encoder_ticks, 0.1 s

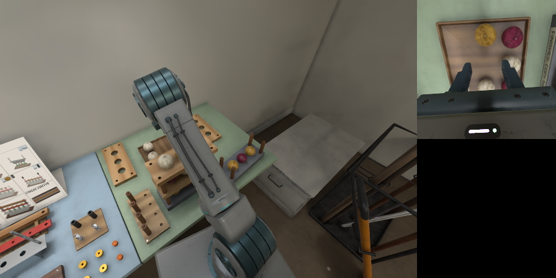R joints -16 46 -14 85 3 49 80, 648 43 135, 3 -13 -99, -97 -24 1, 52. Torso joints 560. Base. Camera -4 117 771, 62 -28 -73, -41 -91 0
1863,2567,1886,3018,2088,2610,2960,52,560,0,0,2048

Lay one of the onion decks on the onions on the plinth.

1858,2581,1922,2995,2076,2605,2893,52,560,0,0,2048
